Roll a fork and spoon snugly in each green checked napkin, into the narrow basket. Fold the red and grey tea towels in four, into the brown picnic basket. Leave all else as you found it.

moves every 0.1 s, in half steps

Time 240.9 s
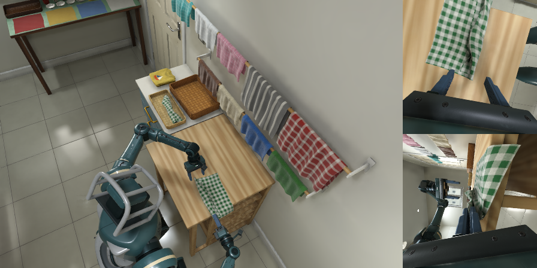C554 R532871381459500591530594513004e515858268 L506860431512597477412500453069e431811474

R504500501485500533500
R504500501485500533500
R506498503487500532500e502500504
R504500501487500532500
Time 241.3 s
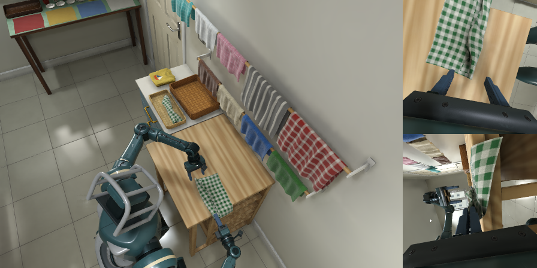C554 R533871381459500591504600502004e515858269 L506860431512597477412500453069e431811474

R504500501487500532500e499504504
R504500501487500532500
R503500503485500533500
R503500503485500533500e497504506
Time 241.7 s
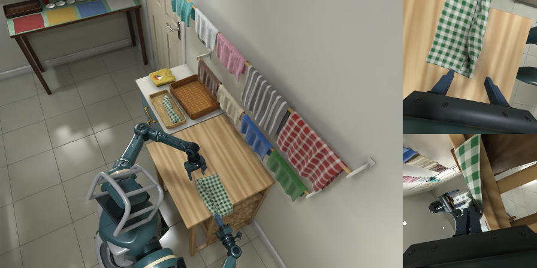C554 R534871382459500591480597491004e516858269 L506860431512597477412500453069e431811474

R504500501487502529500
R501502501492502517500
R501500501497500509500
hold
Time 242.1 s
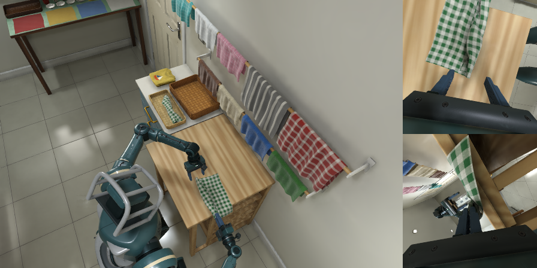C554 R534871382459500591468594486004e515859270 L506860431512597477412500453069e431811474

hold
hold
R503500500495500511500
R503502500488500524500
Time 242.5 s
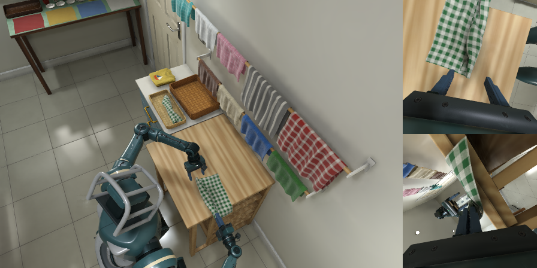C554 R534871382459500591463591484004e515859270 L506860431512597477412500453069e431811474

R504502501485500533500e503500503
R504500501485500533500e497506506
R503500503485500533500
R503500503487500532500
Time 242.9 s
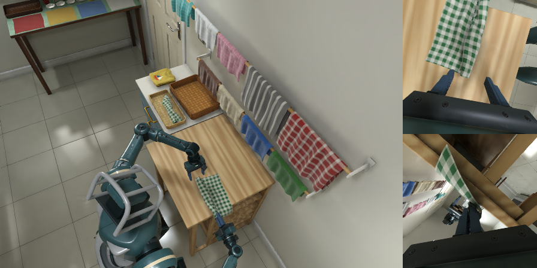C554 R535871382459500591442578474004e516859271 L506860431512597477412500453069e431811474

R504500501487500532500
R503502500485500533500e497506503
R503502500485502533500
R501502501485500533500
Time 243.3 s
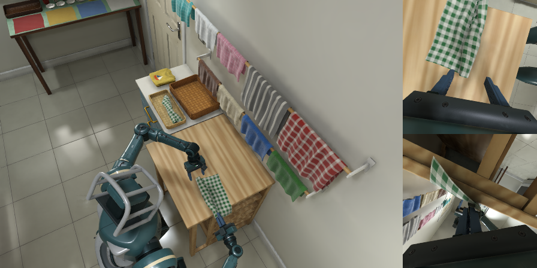C554 R536871383460500591426559468004e516859271 L506860431512597477412500453069e431811474

R504502501484500532500
R504502501484500532500e503498503
R501502501485500530500
R501502501487500532500
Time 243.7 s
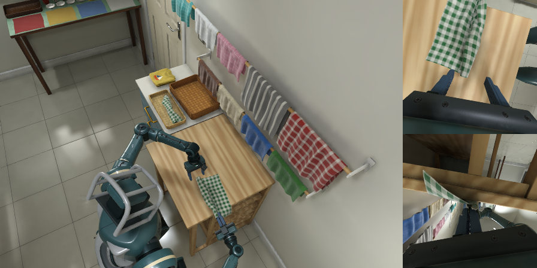C554 R536872383459500591415536462004e517859272 L506860431512597477412500453069e431811474

R504502501485500533500e500500503
R503500500484500532500
R501500501485500530500e496506504
R501500501487500532500
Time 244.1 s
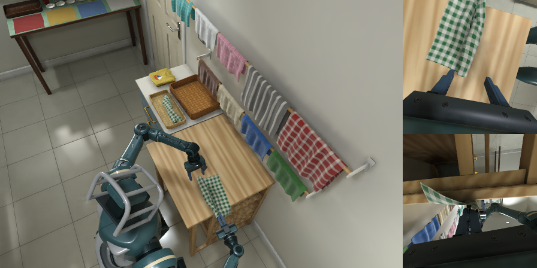C554 R537872383459500591409511459004e517859272 L506860431512597477412500453069e431811474

R501502501485500533500
R503502500485500530500
R503500500491500519500
hold
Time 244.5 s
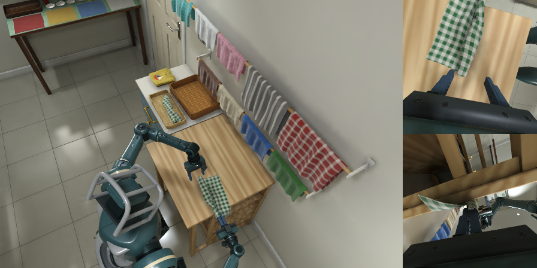C554 R537872383459500591409491459004e517858273 L506860431512597477412500453069e431811474

hold
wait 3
R501502501495500514500
R501502501488500527500e493508504
R501500501485500533500
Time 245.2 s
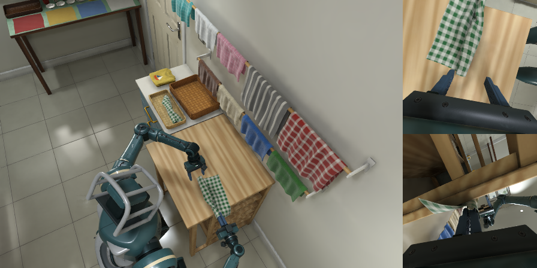C554 R538872383459500591410481460004e517859273 L506860431512597477412500453069e431811474

R500500500485500533500
R503500500487500532500
R501502501485500533500e496506504
R501502501485500533500
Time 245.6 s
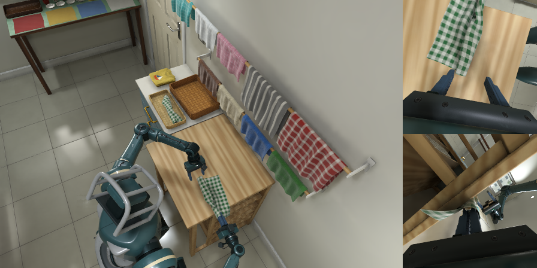C554 R538872384459500591418456463004e517859274 L506860431512597477412500453069e431811474

R501502501485502533500
R503500500487502532500
R501500501487500532500
R501502501485500533500e497504503
